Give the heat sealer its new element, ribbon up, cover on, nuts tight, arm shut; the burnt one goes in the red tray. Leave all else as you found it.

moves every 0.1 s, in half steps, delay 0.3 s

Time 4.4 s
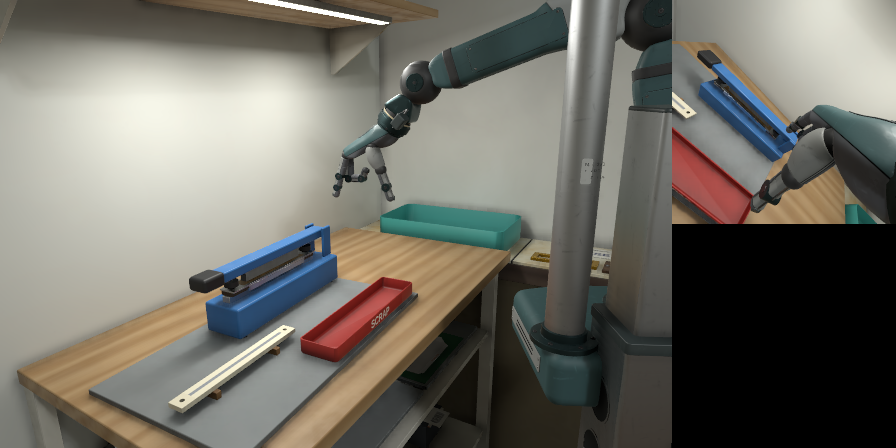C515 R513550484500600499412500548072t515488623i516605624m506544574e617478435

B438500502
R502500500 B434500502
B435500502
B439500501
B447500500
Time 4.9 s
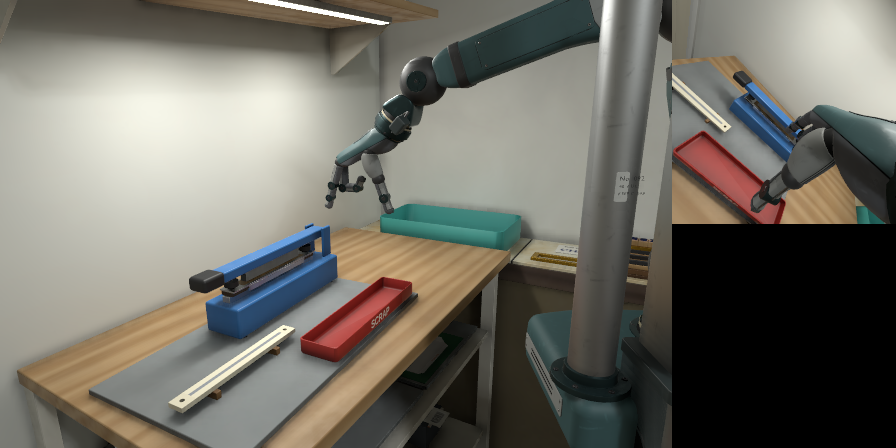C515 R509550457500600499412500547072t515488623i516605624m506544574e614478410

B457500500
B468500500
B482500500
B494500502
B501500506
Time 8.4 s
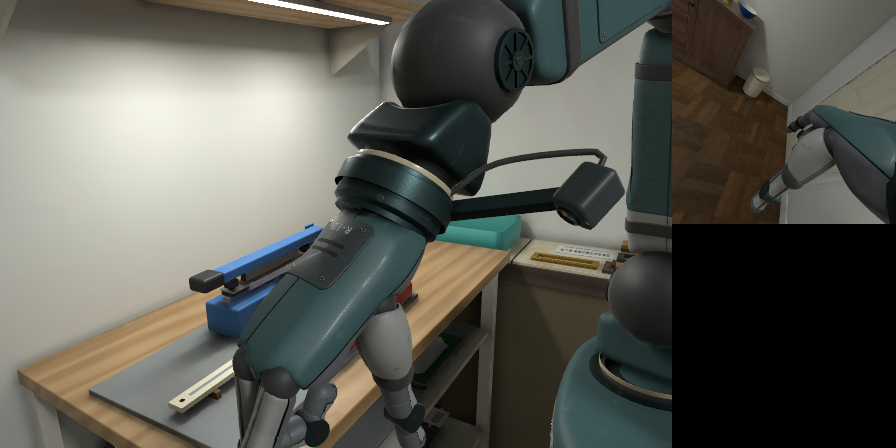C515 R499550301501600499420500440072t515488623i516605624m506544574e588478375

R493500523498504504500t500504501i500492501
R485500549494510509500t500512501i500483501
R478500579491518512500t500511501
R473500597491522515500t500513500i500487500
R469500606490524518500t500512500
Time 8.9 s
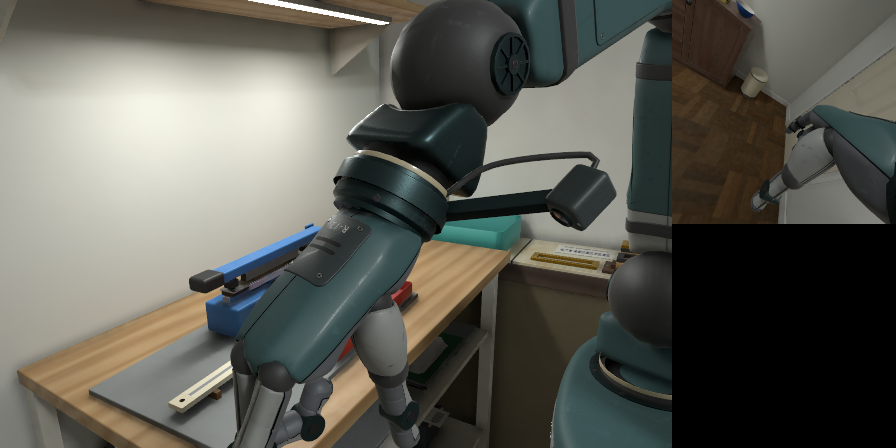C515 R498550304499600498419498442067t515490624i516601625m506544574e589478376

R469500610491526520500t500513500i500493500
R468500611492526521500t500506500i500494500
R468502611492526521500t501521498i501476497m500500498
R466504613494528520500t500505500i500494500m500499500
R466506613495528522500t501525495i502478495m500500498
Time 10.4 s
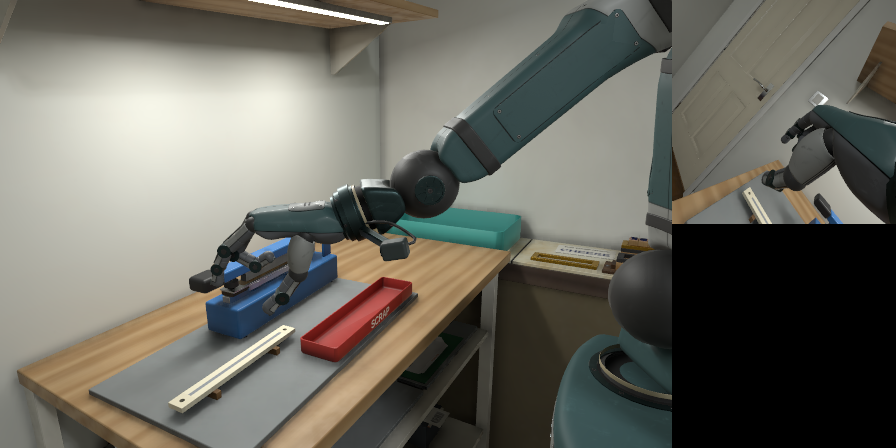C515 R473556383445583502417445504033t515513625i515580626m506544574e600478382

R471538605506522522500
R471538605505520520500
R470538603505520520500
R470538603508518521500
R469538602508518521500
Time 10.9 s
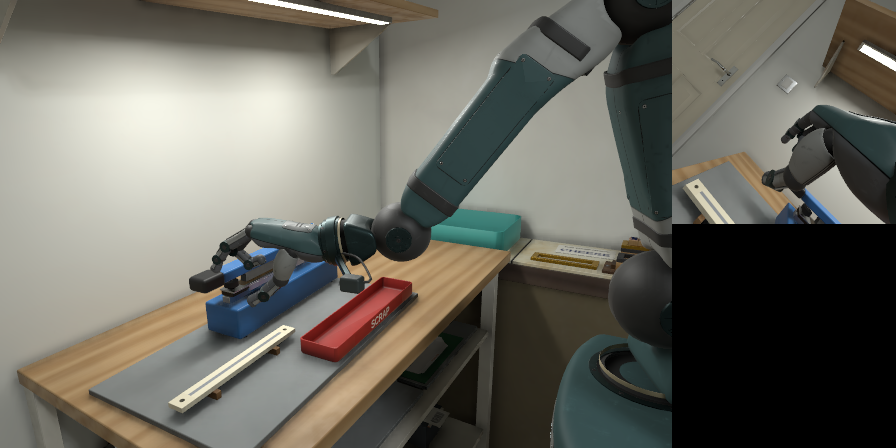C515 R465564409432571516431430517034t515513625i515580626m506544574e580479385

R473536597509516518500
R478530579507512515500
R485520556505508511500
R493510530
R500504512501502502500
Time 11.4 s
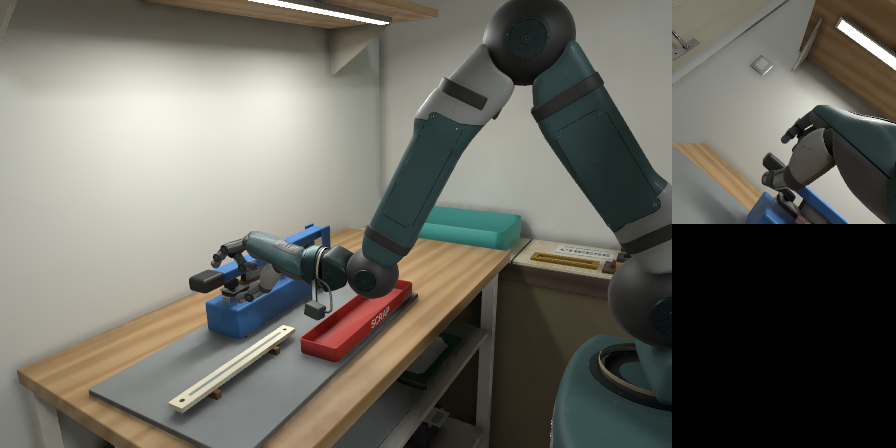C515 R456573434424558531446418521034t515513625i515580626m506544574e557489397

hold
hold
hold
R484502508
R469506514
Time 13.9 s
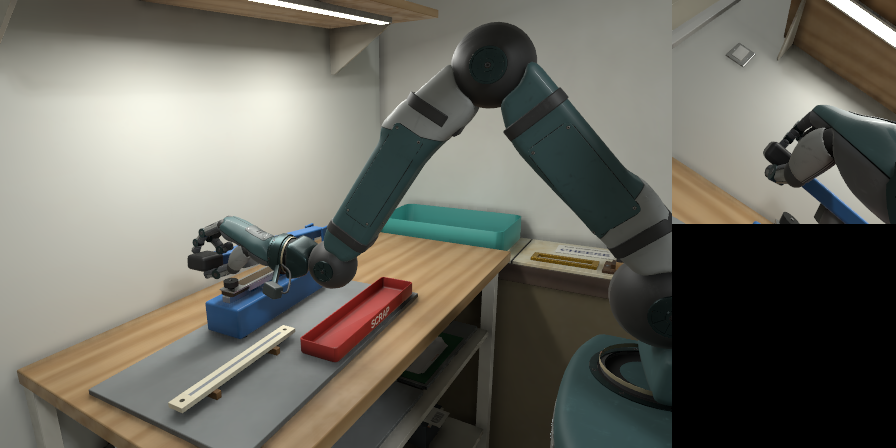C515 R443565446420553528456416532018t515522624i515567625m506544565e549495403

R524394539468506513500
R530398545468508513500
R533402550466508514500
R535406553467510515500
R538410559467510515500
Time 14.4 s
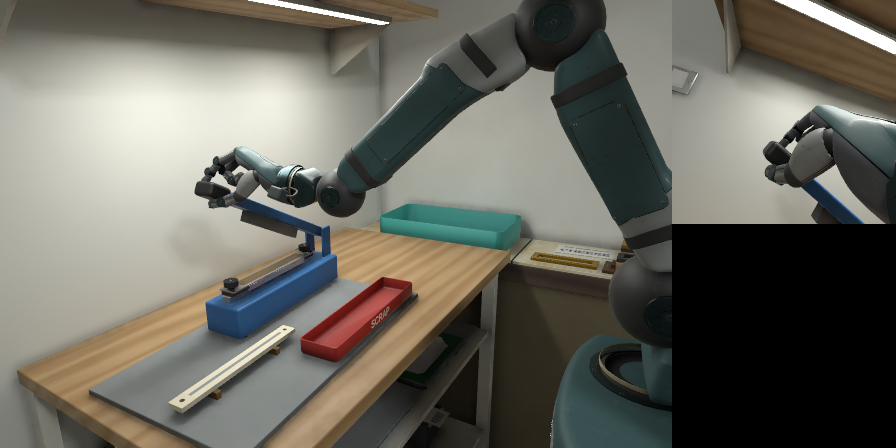C515 R448536454413547517470423557019t515522624i516567625m506545563e566485398

R543416565470512516500
R545422569471512518500
R548428574469512519500
R550434577470514521500
R552440581473514521500
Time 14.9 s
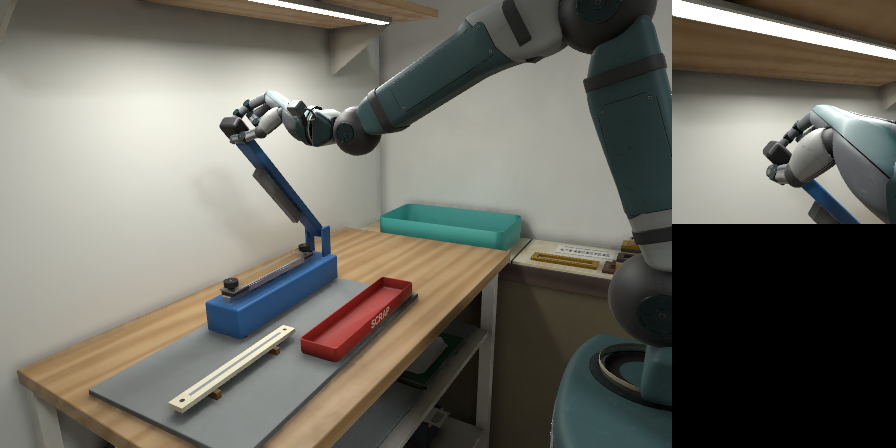C515 R458513470408536514488439578017t514524624i516567625m506545563e577481395

R555448586474514523500t504515496
R557454589474516523500
R559462593475516525500
R560470594476516526500
R563478595477516528500
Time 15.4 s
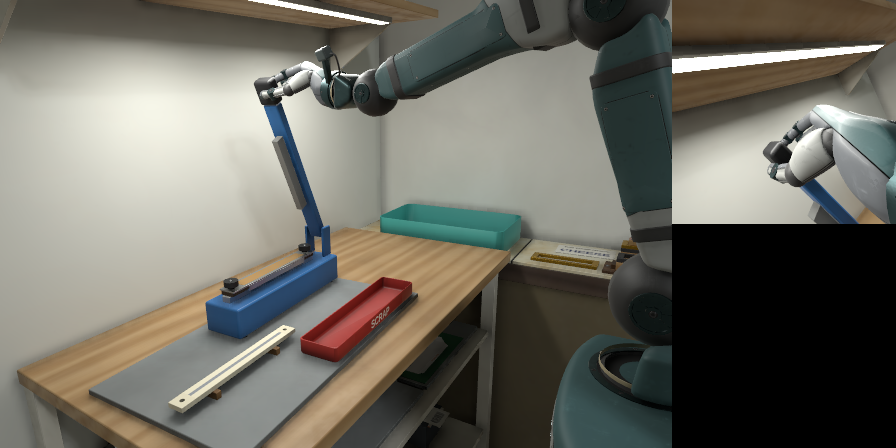C515 R471497491404520518509460591014t514526623i516566625m506545563e581480396

R564486597477516528500
R564494599478516530500
R563502599480514529500
R562510598481514530500
R560516590483512529500
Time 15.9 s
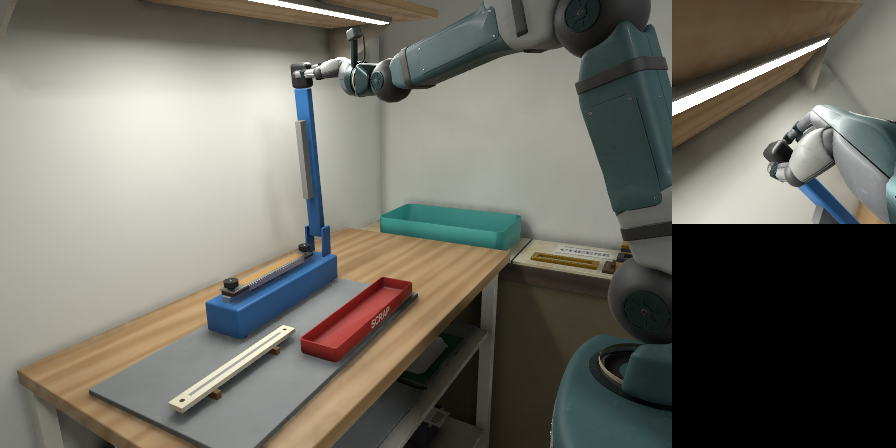C515 R486490516404502529528486595013t515528623i516565624m506545563e580482403

R555520581485512526500
R543518563490508518500
R531514547492506514500
R523512533495504510500
R520510525496504509500
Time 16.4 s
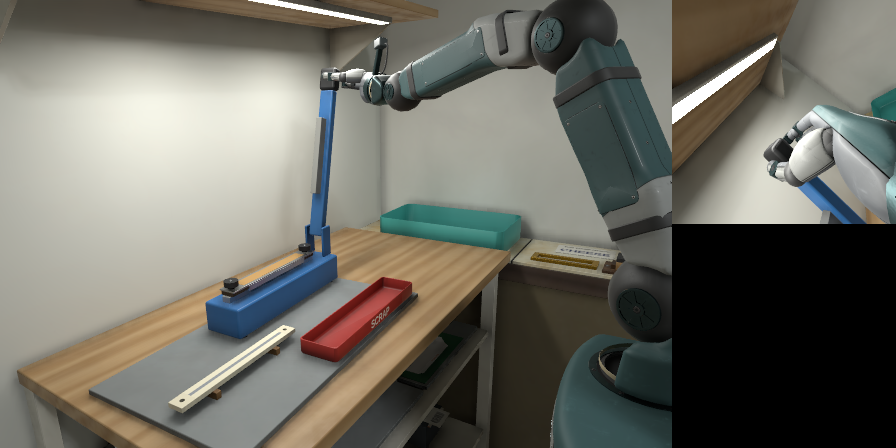C515 R500493539410484540539509592012t516528623i516565624m506545563e578486414

R514506515t501513497i501488497
R506500506
hold
hold
R503500498t501510498i502491498
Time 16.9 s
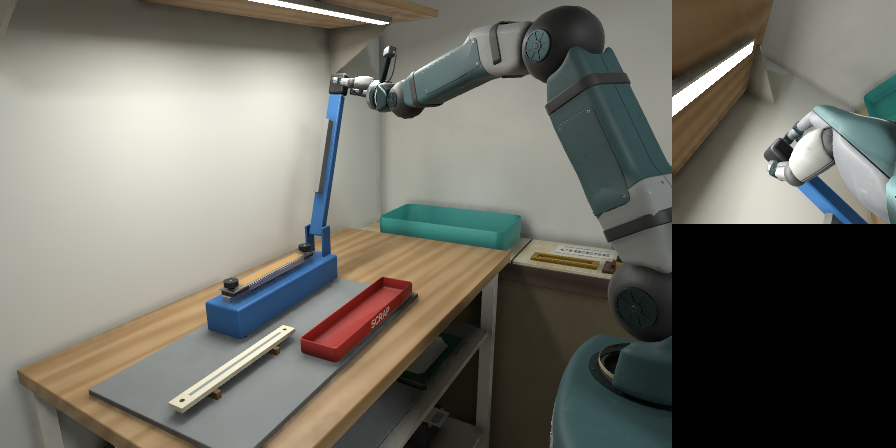C515 R505495546412479544541516590012t516528623i515565625m506545563e577489419

Rt500503499i500497499
Rt500499500i500501500
R505500497
R518504484t500498500i500502500
R531508467501502497500t500497500i500504500
R540516450502504487500t500489500i500512500m500499504
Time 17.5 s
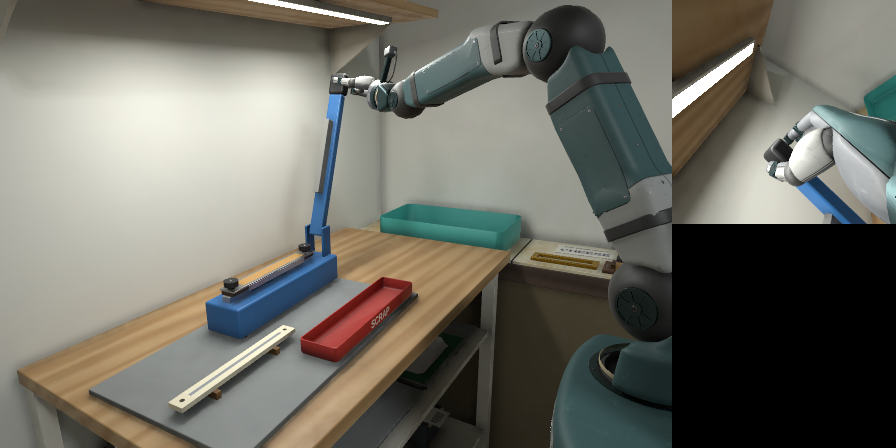C515 R505495545412479544541515590014t516527624i515566625m506545562e577489419

R535522443503504475500i500513500m500498507
R514526447505500459500t499491501m500499508
R491528459507498446500i500503500m500499507
R477530467508494441500m500500505
R476530468510492440500i500498500
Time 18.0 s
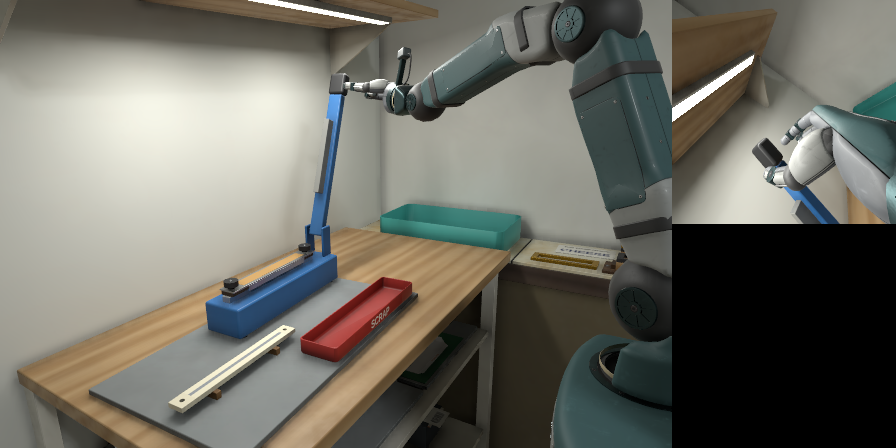C515 R513499535412489545545508589029t516517624i515579625m506543567e583484410

R476528468509490443500
R476530468509488443500m500500501
R474530469512486443500
R471532468512484443500
R471534468510482444500
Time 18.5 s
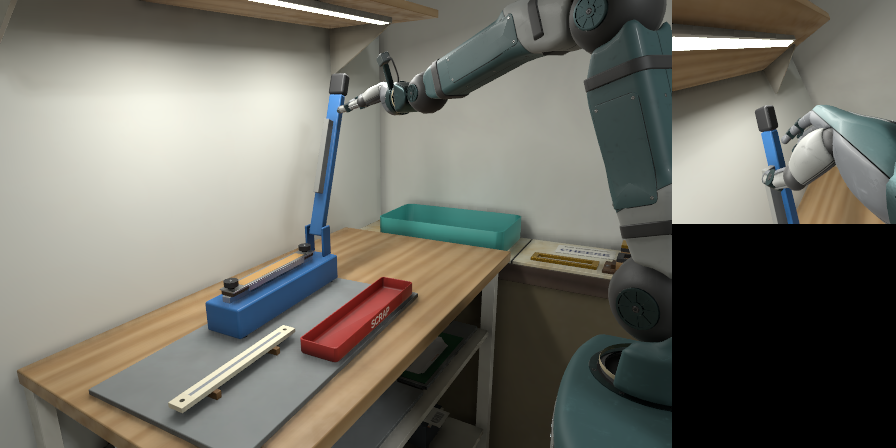C515 R508509526414532541536479591032t515514625i515579625m506543573e585481403

R472538470511480446500
R471544471513478445500
R467550473514476447500
R464558473512474448500
R464566473514472449500
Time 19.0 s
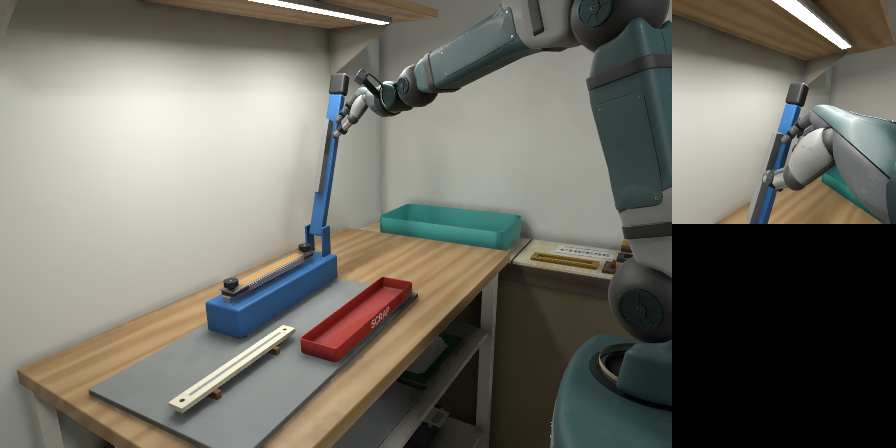C515 R502519518433566534505458591032t515514625i515579625m506543574e584481401

R464578475513472452500
R463592478512472455500
R462600484512474462500
R465602489511476468500
R466602490509478473500
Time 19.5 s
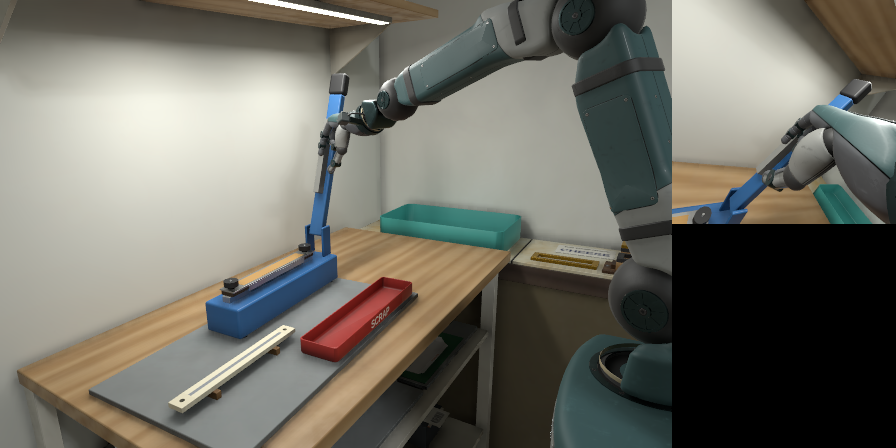C515 R495538512461587531463455581032t515514625i515579625m506543574e580483404

R467604492508480474500
R467604492509480476500
R470598493509480476500
R480580494507486484500
R489556497502492492500
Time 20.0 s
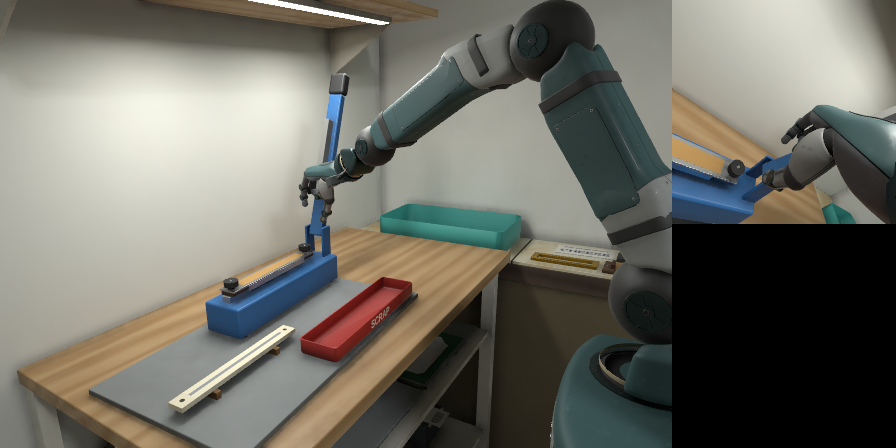C515 R487565509480592533436463567032t515514625i515579625m506543574e571488413

R496528498501498497500
hold
R499500498
hold
hold
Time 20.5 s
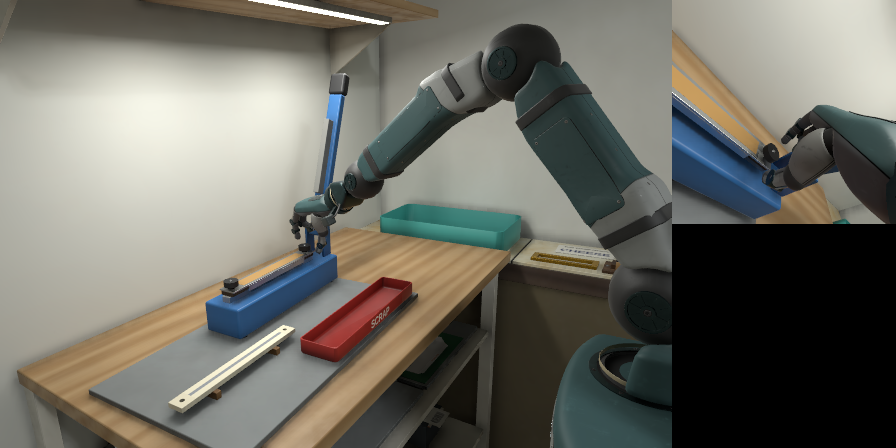C515 R484581508487593535426467559032t515514625i515579625m506543574e564494419

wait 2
R501510497500500500500
R500518496
R500520496
R500516493
R498510485500498500500
R497504476500496500500
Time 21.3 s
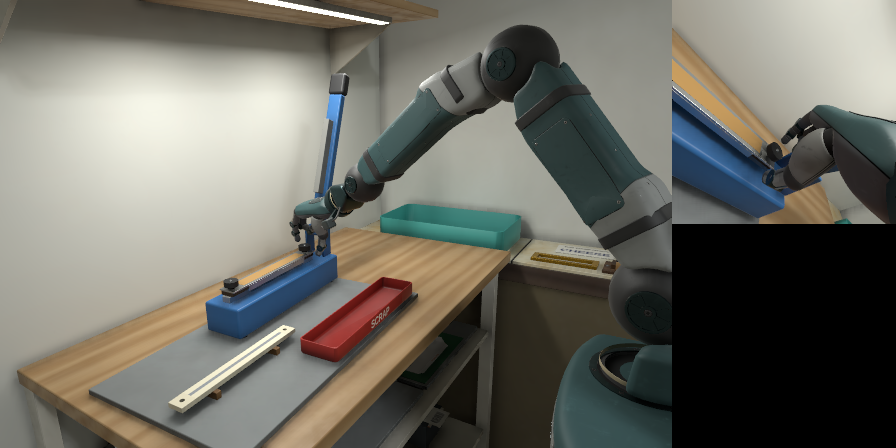C515 R483582508486593535426467559032t515514625i515579625m506543574e563494420

R502500466500496500500
R512498462
R525498468
R538498481500502500500
R542500503500506500500i500495501
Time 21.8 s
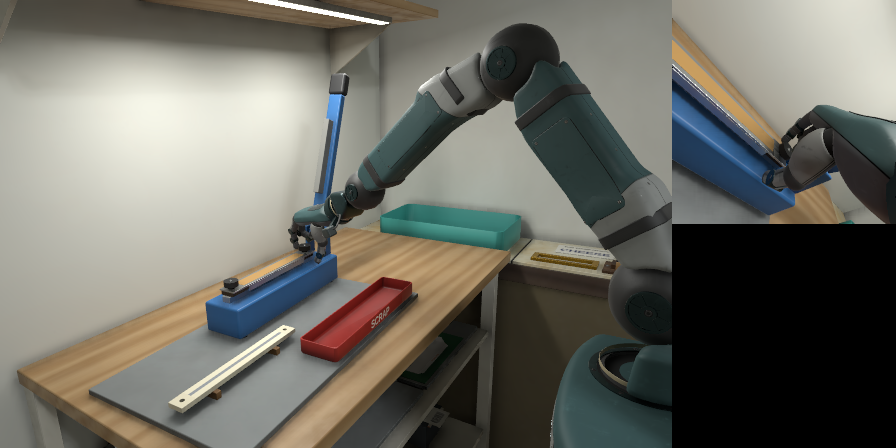C515 R483585503486593534425467557032t515514625i515580625m506543574e563493418

R537500526500508500500i499494500
R519500542500508500500
R498500546i498502500
R478500537i498506501
R464502525499498498500i498511501
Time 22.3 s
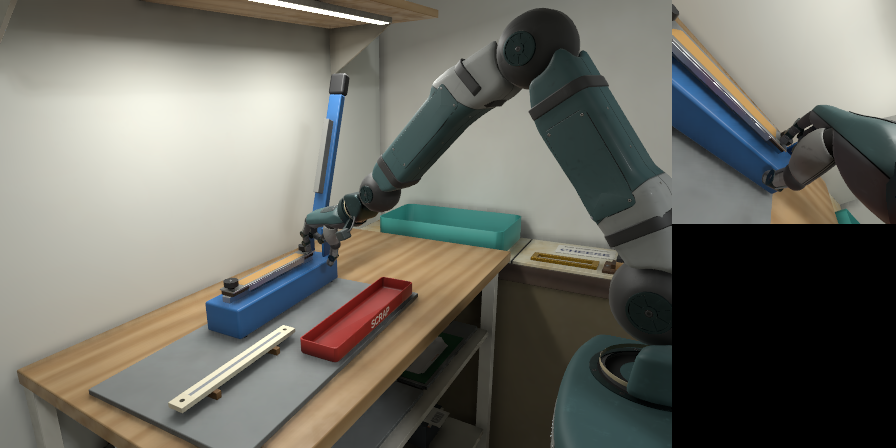C515 R491584500486593535426467559030t515514625i516576626m506543574e567490415

R458502500499494498500i499513501
R461502475500492500500i501511500
R480500460500492500500
R503498458i502500500
R523498469i501497500
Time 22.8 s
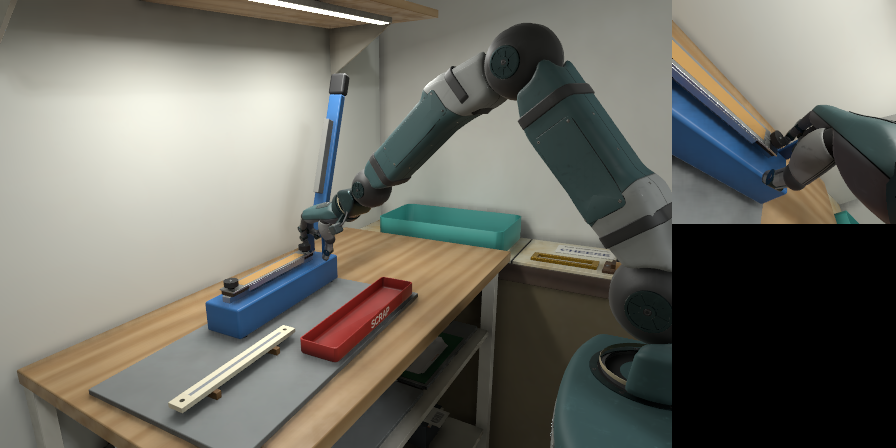C515 R486584507487593534427467560032t515515625i513580626m506543574e564494419

R536500482500502500500i500496500
R538500505500506500500i499495500
R536500525500508500500i498493500
R523502545500508500500i498494500
R501504551i497499500
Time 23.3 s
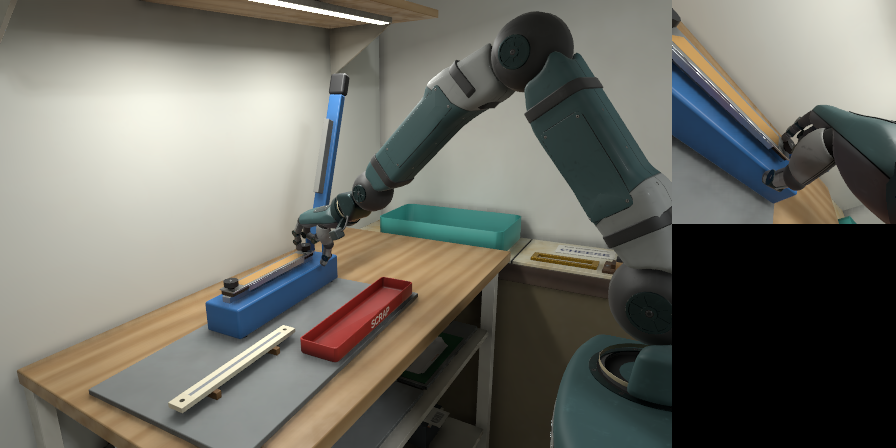C515 R487584498486593534425467557035t515514625i517585626m506543574e566491415

R479502539i498504500
R465502526500498500500i498510501
R457502503500496500500i499513501
R458502477499492498500i499514501
R476500458499492498500i501506500
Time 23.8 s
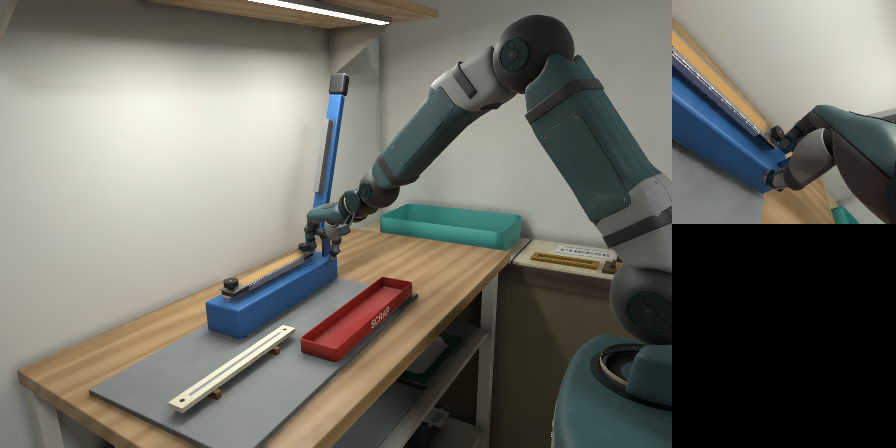C515 R490584506487593535427467560026t515514625i515568624m506543574e566492418

R502498457
R523498469i501498500
R537500484500502500500i501496500
R538500505500506500500i501494500
R536500525500508500500i499492499
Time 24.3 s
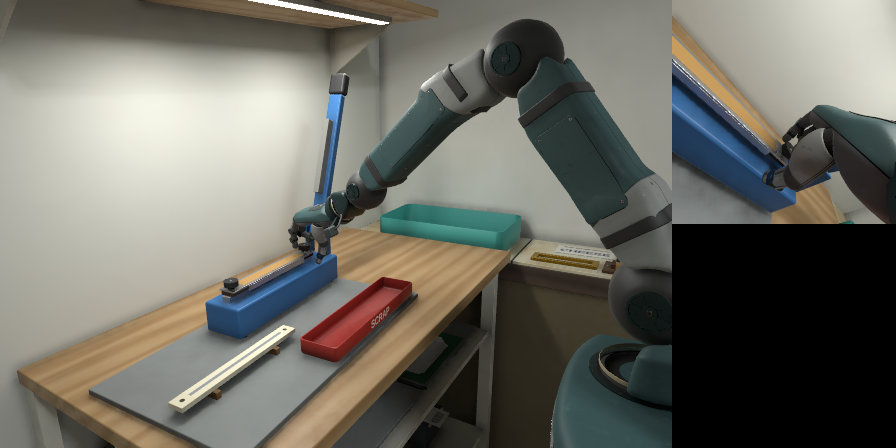C515 R484584501486593534425467557034t515515625i514584626m506543574e564492417

R524502544500508500500i498492499
R505502553498506501500
R478500541i497504501
R465502526500498500500i497509501
R464504510i497514502
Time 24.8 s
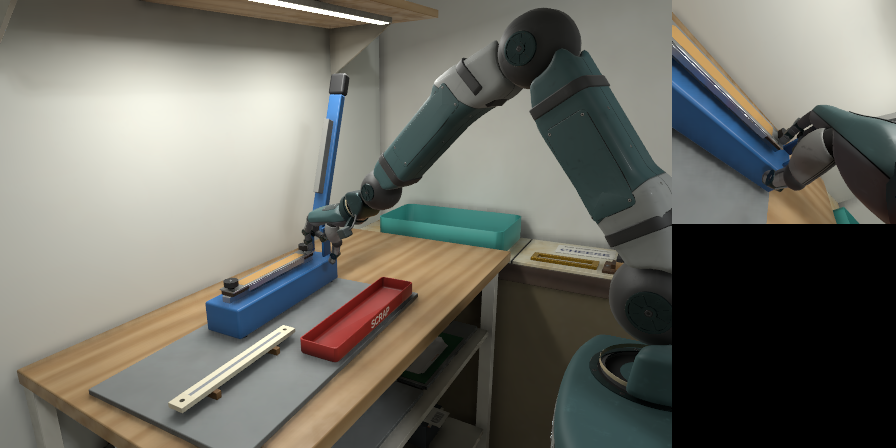C515 R491584501487593535427467559029t515514625i517573625m506543574e567490416

R468504494500496500500i499514501
R481500488500496500500i500508500
Ri501504500
R498500501i501498500
R501500502500500500500i501496500
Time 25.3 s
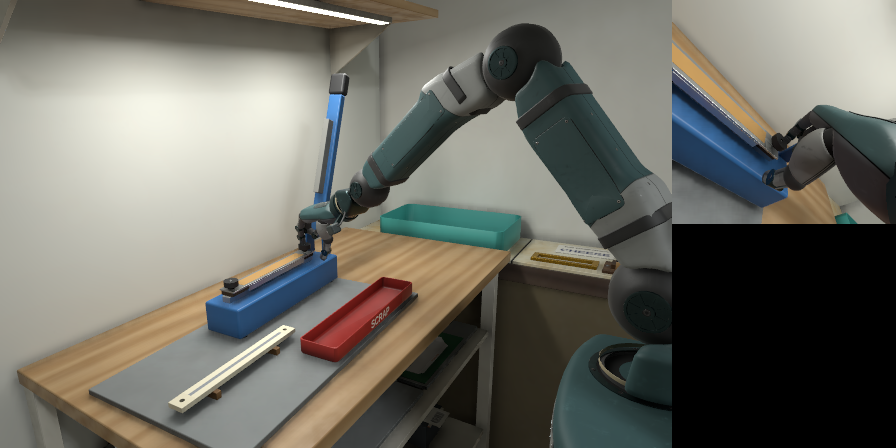C515 R485584507486593535427467559032t515515625i513581625m506543574e564494419

R502500499i501495500
R495500484500498500500
R491500470500496500500
R503498463500496500500
R521498466i501495500
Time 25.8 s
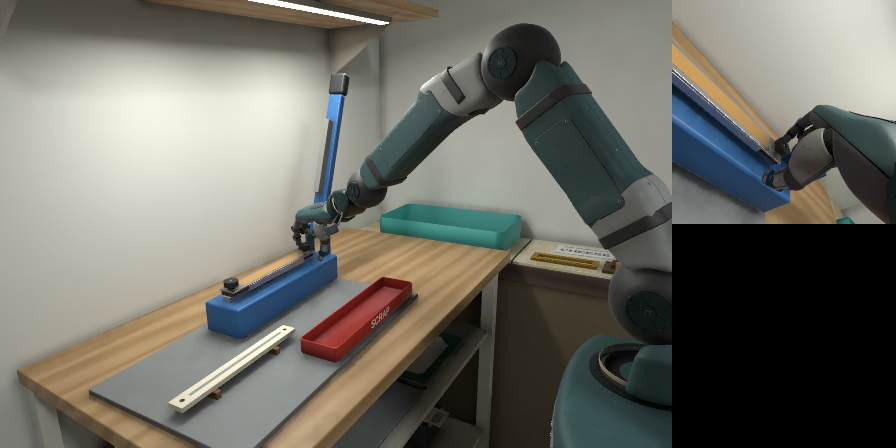C515 R484584506486593535426467559033t515514625i514581625m506543574e563494419

R535498481500502500500
R540500501500506500500i500494500
R535500523499508498500i499493500
R525500541499508498500
R501500544i498501500
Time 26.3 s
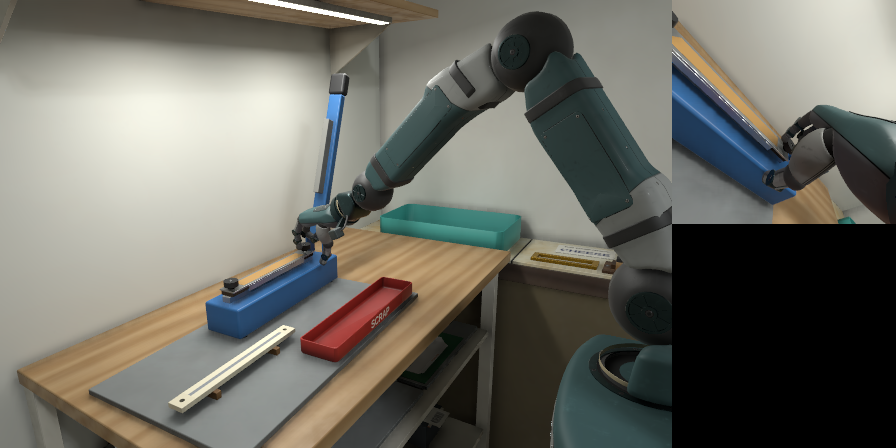C515 R487584498485593535425467557033t515514625i517583626m506543574e566491415

R482500539500502500500i498505500
R465502524500498500500i498509501
R455502504500494500500i499513501
R460502478500492500500i500512501
R475498459500492500500i501505500
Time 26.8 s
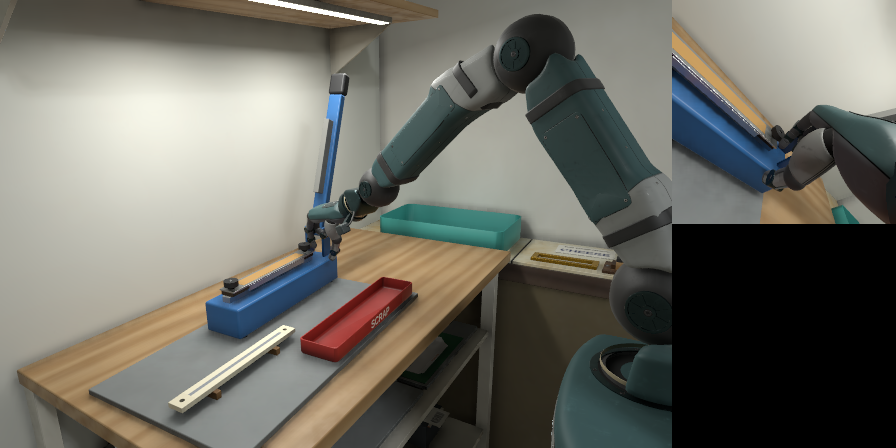C515 R490583506487593535427467561026t515514625i515568624m506543574e566492418

R502498457i501502500
R521498466i501499500
R534500484500502500500i501497500
R542500503500506500500i500494500
R536500525500508500500i499492500
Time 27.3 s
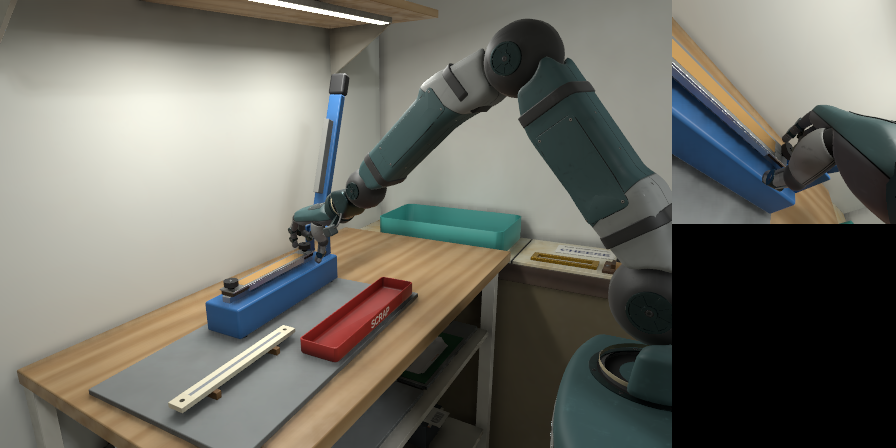C515 R484584501486593534425467557034t515515625i514584626m506543574e564492417

R526500543500508500500i497491499
R506504552i497497499
R483504545i497503500
R467502527500500500500i497509501
R458504507500496500500i498514502
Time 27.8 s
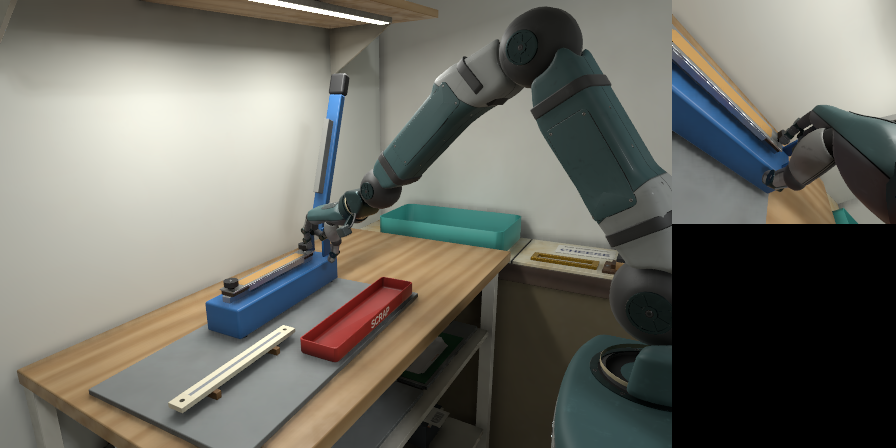C515 R491583501486593535427467559029t515514625i517574625m506543574e567490415

R459502479499492498500i499514501
R472500459499492498500i500507500
R499498456i501502500
R520498467i501499500
R534500484500502500500i501497500
